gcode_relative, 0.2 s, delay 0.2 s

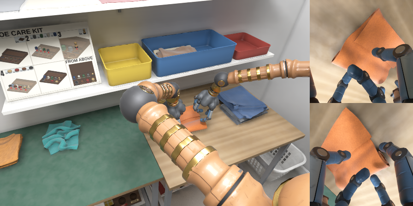R 852 -64 88, 21 22 -95, -98 -2 -22, 75, tips 0 -47 179, 71 0 188, 0 47 179, 11 0 148. L 848 99 89, 20 -22 -95, 98 -2 21, 75, tips 0 47 179, 139 0 161, 0 -47 179, 22 0 137. Base. Camera 79 498 920, 73 -26 -64, -33 -94 1

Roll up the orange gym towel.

T1 G91 G1 X-7.7 Y1.4 Z-4.4 A-1.6 B2.6 C-0.5 S75.0
T1 M100 (index) 10.2 0.0 -2.5
T1 M100 (ring) 3.7 0.0 -3.7
T2 G91 G1 X-8.5 Y-1.9 Z-4.6 A1.8 B2.4 C0.6 S75.0
